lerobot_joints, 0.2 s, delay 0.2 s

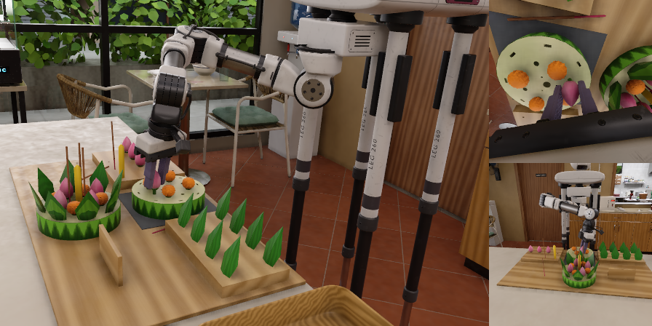R joints 42 104 -96 109 -87 89 -46, 723 53 85, 7 -19 -98, 93 36 0, 27. Torso joints 630. Base. Camera 1108 1036 517, -50 -79 -34, -85 52 6
{"j1.pos": 42.5, "j2.pos": 104.4, "j3.pos": -95.6, "j4.pos": 108.5, "j5.pos": -86.5, "j6.pos": 88.6, "j7.pos": -46.0, "grip.pos": 25, "t1.pos": 630.1, "forward.pos": 0.0, "left.pos": 0.0, "turn_left.pos": 0.0}

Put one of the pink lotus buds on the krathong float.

{"j1.pos": 42.2, "j2.pos": 103.5, "j3.pos": -97.0, "j4.pos": 108.7, "j5.pos": -87.9, "j6.pos": 87.6, "j7.pos": -45.5, "grip.pos": 34, "t1.pos": 630.0, "forward.pos": -0.2, "left.pos": -0.2, "turn_left.pos": 0.0}
